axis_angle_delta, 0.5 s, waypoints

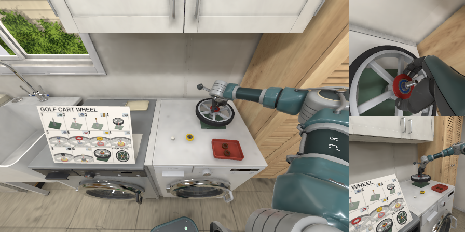R 598 -423 966, 1 -3 -100, 63 -78 3, 55, tips 15 12 124, 24 82 125, 6 82 126, -10 42 56, -22 42 51. Base. Camera 132 -27 1453, 68 -19 -71, -27 -96 0

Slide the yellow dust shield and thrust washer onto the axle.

position: 0.0 0.0 1.9; gripper: 6.4; thumb: 0.0 -0.5 0.0; index: 0.0 0.4 0.0; middle: 0.0 0.4 0.0; ring: 0.0 -0.2 0.6; little: 0.1 -0.2 0.8
